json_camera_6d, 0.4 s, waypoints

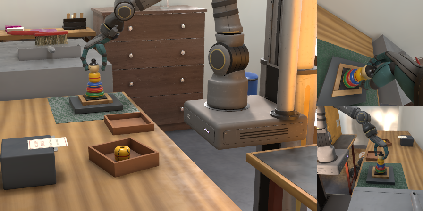R -208 -127 1601, 3 96 27, -96 -5 28, 42, tips 13 12 105, 20 67 105, 5 67 105. Base. Camera 449, 0 -96 -27
{"arm": {"position": [-0.208, -0.127, 1.601], "rotation": [-0.282, 0.271, -0.920, -0.959, -0.050, 0.279], "gripper": 0.042, "thumb": [0.013, 0.012, 0.105], "index": [0.020, 0.067, 0.105], "middle": [0.005, 0.067, 0.105]}, "base": [0.000, 0.000, 0.000]}

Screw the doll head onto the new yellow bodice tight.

{"arm": {"position": [-0.211, -0.130, 1.601], "rotation": [0.497, 0.231, -0.837, -0.868, 0.144, -0.476], "gripper": 0.042, "thumb": [0.013, 0.012, 0.105], "index": [0.020, 0.067, 0.105], "middle": [0.005, 0.066, 0.105]}, "base": [0.000, 0.000, 0.000]}
